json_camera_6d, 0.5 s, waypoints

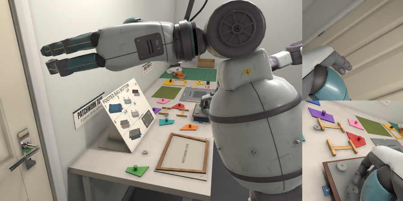R 354 86 1389, 0 93 36, -43 -32 85, 8, tips 23 38 132, 27 75 135, 9 56 79. L -118 -107 408, -73 -16 67, 65 -45 61, 119, tips 21 14 152, 30 -130 154, 6 -130 154. Base. Camera 636, -1 -93 -36
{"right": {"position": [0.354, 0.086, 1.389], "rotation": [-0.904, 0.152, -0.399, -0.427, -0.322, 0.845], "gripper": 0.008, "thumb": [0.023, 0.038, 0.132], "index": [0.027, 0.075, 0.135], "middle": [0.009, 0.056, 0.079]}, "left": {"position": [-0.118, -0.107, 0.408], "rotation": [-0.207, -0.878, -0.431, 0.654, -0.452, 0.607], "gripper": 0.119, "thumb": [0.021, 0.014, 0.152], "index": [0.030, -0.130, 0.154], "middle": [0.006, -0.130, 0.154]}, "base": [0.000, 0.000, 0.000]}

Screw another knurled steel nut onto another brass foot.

{"right": {"position": [0.355, 0.088, 1.386], "rotation": [-0.757, -0.232, 0.611, 0.654, -0.285, 0.701], "gripper": 0.000, "thumb": [0.025, 0.044, 0.130], "index": [0.028, 0.070, 0.132], "middle": [0.009, 0.055, 0.079]}, "left": {"position": [-0.119, -0.106, 0.409], "rotation": [-0.208, -0.878, -0.431, 0.654, -0.452, 0.606], "gripper": 0.119, "thumb": [0.021, 0.013, 0.152], "index": [0.030, -0.130, 0.154], "middle": [0.006, -0.130, 0.154]}, "base": [0.000, 0.000, 0.000]}
